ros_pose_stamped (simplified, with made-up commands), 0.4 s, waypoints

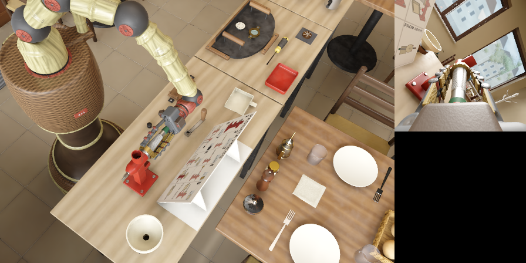R 577 106 171, 29 -96 0, -45 -14 88, 54. Base. Camera 1095 -172 1328, -35 35 -87, 63 77 5
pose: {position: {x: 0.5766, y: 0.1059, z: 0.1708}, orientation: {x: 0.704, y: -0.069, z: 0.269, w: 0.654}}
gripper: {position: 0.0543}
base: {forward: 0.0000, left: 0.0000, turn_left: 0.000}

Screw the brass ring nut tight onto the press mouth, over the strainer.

pose: {position: {x: 0.5757, y: 0.1051, z: 0.1713}, orientation: {x: 0.610, y: -0.356, z: 0.518, w: 0.484}}
gripper: {position: 0.0435}
base: {forward: -0.0001, left: 0.0001, turn_left: 0.000}
